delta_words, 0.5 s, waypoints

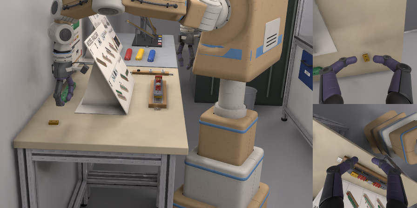R 141 439 1719, 0 100 0, 50 0 -87, 33, tips 0 -25 146, 0 25 146. L -285 472 1270, 2 100 0, -18 0 -98, 35, tips 0 26 130, 0 -25 131. Base. Camera 548, 1 34 94, 100 -4 0

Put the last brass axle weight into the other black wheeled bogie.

R right 0 tipaway 0 close 1t500499500i500500500 L left 43 down 55 away 5 ccw 16 tipleft 1 close 1i500500500 B500500500
